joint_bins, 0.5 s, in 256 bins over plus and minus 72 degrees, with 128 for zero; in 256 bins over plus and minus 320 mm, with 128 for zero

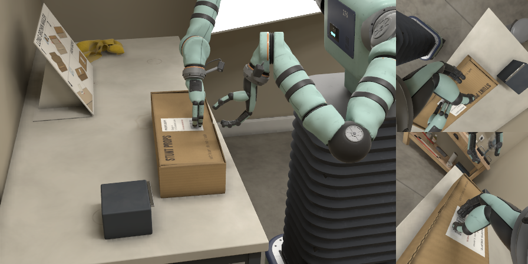R joints 110 27 -124 81 -15 19 110, 505 44 101, 1 2 -100, 18 98 2, 21, tips 12 24 103, 17 57 105, 3 58 105. L joints 42 46 -25 130 96 -136 -75, 477 211 201, 91 -5 -42, 42 -2 91, 40, tips 13 -13 104, 18 -66 105, 4 -66 105. Torso joints 261. Base. Camera 737 1371 818, -15 -86 -49, -98 17 0

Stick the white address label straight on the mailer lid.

123 127 130 114 125 141 121 60 128 129 128 128 128 128 128 128 128 128 128 128 127 128 128 127 126 128 128 128 128 128 128 128 128 128 128 128 128 128
